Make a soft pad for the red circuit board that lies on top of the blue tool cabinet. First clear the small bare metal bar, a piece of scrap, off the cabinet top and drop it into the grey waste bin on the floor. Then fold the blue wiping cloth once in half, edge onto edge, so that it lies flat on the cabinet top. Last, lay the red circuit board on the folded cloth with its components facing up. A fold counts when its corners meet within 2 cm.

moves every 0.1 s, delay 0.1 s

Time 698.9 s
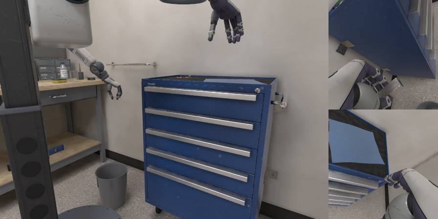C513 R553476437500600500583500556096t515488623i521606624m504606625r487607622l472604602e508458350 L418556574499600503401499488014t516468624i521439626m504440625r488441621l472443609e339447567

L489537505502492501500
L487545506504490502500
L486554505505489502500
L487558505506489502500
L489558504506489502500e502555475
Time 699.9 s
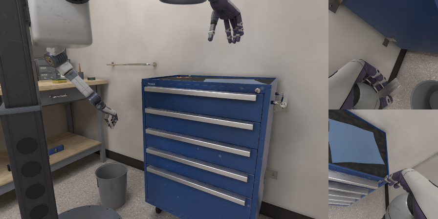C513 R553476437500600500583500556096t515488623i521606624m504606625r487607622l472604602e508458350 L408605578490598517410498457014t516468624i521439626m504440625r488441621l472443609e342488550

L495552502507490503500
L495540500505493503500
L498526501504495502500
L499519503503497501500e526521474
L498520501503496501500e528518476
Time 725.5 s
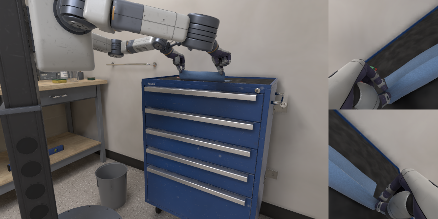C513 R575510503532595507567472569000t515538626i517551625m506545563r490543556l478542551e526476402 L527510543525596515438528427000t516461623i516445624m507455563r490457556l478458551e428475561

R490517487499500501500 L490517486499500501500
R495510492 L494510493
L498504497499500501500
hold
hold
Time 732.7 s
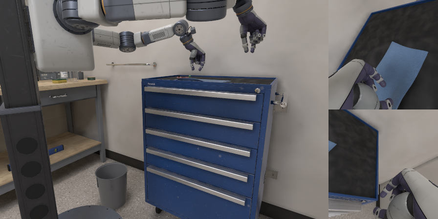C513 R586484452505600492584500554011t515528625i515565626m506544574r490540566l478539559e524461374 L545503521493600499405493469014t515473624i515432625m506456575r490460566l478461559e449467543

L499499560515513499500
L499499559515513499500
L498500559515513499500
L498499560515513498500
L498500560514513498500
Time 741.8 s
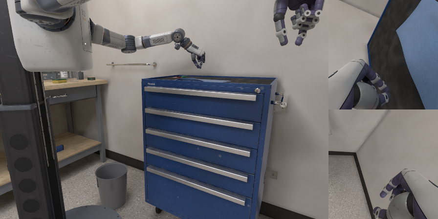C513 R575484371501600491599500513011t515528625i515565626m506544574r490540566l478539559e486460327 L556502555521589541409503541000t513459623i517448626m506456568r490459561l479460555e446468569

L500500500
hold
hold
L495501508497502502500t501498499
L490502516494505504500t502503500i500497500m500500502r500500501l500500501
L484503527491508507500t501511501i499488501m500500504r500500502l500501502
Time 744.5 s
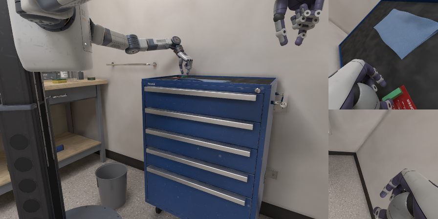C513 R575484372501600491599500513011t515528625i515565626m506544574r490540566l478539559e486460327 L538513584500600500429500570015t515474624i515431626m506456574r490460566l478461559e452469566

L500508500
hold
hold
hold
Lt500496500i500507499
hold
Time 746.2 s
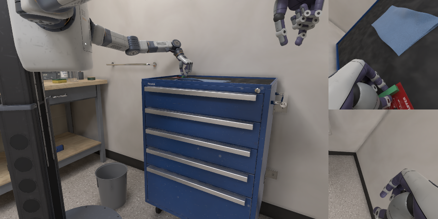C513 R575484371501600491599500513011t515528625i515565626m506544574r490540566l478539559e486460327 L538517584500600500429500570001t515467624i517445625m506456573r490460564l479461558e452471565

Lt502478492i503520491m500500497r500500497
Lm500500497l500500498
Lm500500497r500500497l500500498
hold
L500498500t504480492m500500497r500499497l500499498
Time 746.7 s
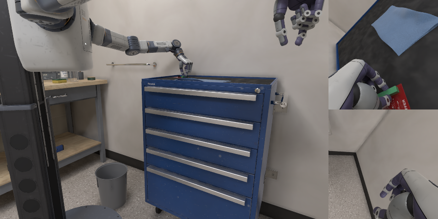C513 R575484371501600491599500513011t515528625i515565626m506544574r490540566l478539559e486460327 L538517584500600500429500570000t514466624i517445625m506456569r490460560l479460555e452471565

L500489500
L500477500m500500497r500499498l500499498
L502467496e499483503
L505465489m500499497r500499498l500499498
L511473476
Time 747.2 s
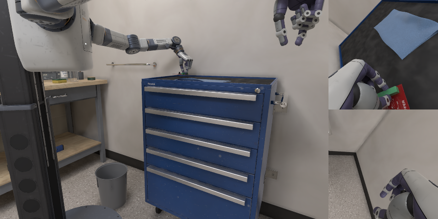C513 R575484372501600491599500513011t515528625i515565626m506544574r490540566l478539559e486460327 L538510584500600500429500570000t514465624i518445625m506456565r490459557l478459552e452468566

L517484464500499500500
L522494456t505480493r499498499
L523498454500499500500
L523500453500499500500
L523500453
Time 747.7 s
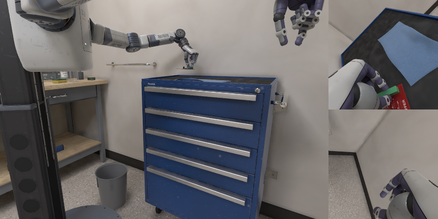C513 R575484372501600491599500513011t515528625i515565626m506544574r490540566l478539559e486460327 L546503565500600501428500569001t515466624i518445625m506455563r490457555l478458551e454467565

L523501453500499500500e515501490
L523501453e516498489
L523501453500499500500
L523500453
L523500453499498500500
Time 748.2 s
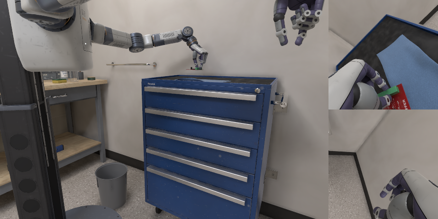C513 R575484372501600491599500513011t515528625i515565626m506544574r490540566l478539559e486460327 L556503542500600501427499568001t515466624i518445625m506455563r490457555l478458551e462467558

L523501454
L522506455
L520513460501499499500
L514524472
L507531487t505479492e503511494
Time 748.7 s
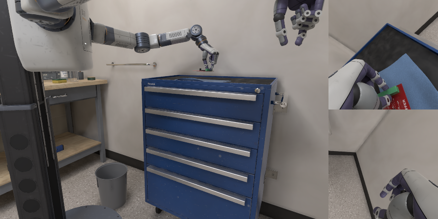C513 R575484371501600491599500513011t515528625i515565626m506544574r490540566l478539559e486460327 L565505522500600500425500567001t515466624i518445625m506455563r490457555l478458551e470468550

L501530498
L500522501499500500500
L500512500
hold
hold
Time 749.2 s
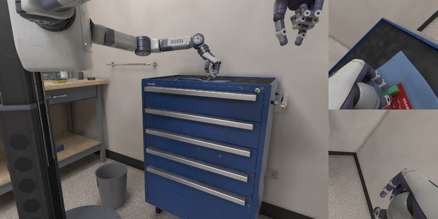C513 R575484372501600491599500513011t515528625i515565626m506544574r490540566l478539559e486460327 L567517519500600500425500566001t516466624i518445625m506455563r490457555l478458551e470473548

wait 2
Lt502489497i501510497
Lt499500500i500501500
Lt500502500i500498500
Lt500504500i500496500
Lt500507499i499490499m500500502r500501502l500501501
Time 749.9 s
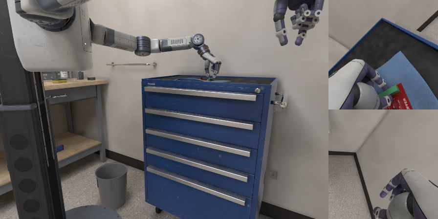C513 R575484371501600491599500513011t515528625i515565626m506544574r490540566l478539559e486460327 L567517519500600500425500566004t516468624i518443626m506455563r490457555l478458551e470473548

Lt500507500i498490499m500501507r501504504l501502505
Lt499503500i498493499m500502508r500501505l500501503
Li498498500m500501507r500501503l501502505
L500493500m500500505r500500506l501501504
L500482500t500499500m500500502l501501504
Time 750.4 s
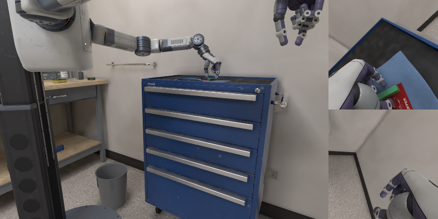C513 R575484371501600491599500513011t515528625i515565626m506544574r490540566l478539559e486460327 L567517519500600500425500566014t515474624i515433625m507457570r490459560l478460555e470473548

L495469501m500500502r500500504l500500502
L487462503m500500502r500500502l500500502
L476461507l500500501
L464467510
L454471512e463489534
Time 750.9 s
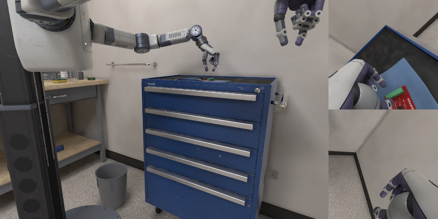C513 R575484371501600491599500513011t515528625i515565626m506544574r490540566l478539559e486460327 L563504520500600500425500566013t515473624i515433625m507457574r490460566l479461559e468468553

L450473513
L452475512500500501500
L458478510
L466482508
L475487506
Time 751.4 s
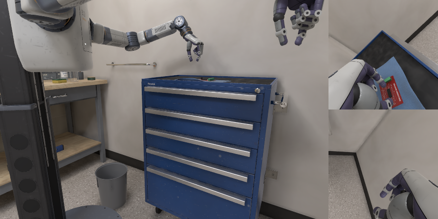C513 R575484372501600491599500513011t515528625i515565626m506544574r490540566l478539559e486460327 L541491526501600501425500566013t515473624i515433625m507457574r490460566l479461560e450464567

L485492504
L493496502
hold
hold
hold
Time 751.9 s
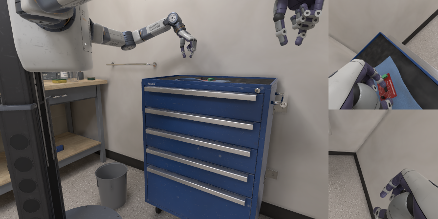C513 R575484371501600491599500513011t515528625i515565626m506544574r490540566l478539559e486460327 L534487528500600500425500566013t515473624i515433625m507457574r490460566l479461560e444463571

hold
hold
hold
hold
hold
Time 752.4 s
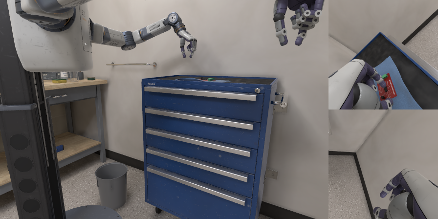C513 R575484371501600491599500513011t515528625i515565626m506544574r490540566l478539559e486460327 L534487528500600500425500566013t515473624i515433625m507457574r490460566l479461560e445463571

hold
hold
hold
hold
hold
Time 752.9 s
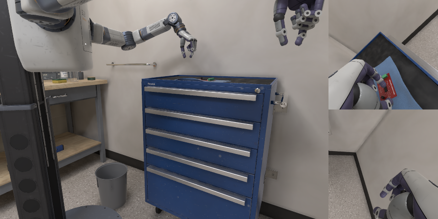C513 R575484371501600491599500513011t515528625i515565626m506544574r490540566l478539559e486460327 L534487528500600500425500566013t515473624i515433625m507457574r490460566l479461560e445463571

done
